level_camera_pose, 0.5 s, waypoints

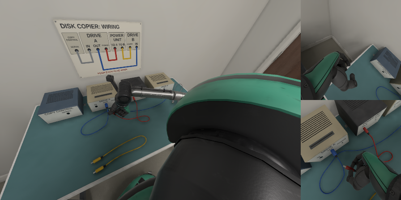R -169 449 331, -64 73 -24, 40 59 70, 0, tips 18 38 105, 18 59 107, 7 45 62, -10 43 56, -22 42 51. L -492 332 69, 37 64 68, 90 -43 -8, 15, tips 17 -25 106, 17 -68 108, 6 -43 74, -10 -40 66, -21 -39 59. Base. Head -50 40. Camera 513, 6 70 71, 100 -8 0
R458612333436573476540559570000t500500500i500500500m500500500r500500500l500500500 L377583267537564568590457492015t500500500i500500500m500500500r500500500l500500500 B500500500 E500500

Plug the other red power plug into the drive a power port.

R458617346433574493568566532000t502515491i503486492m500500501 Lt500501500l500499500
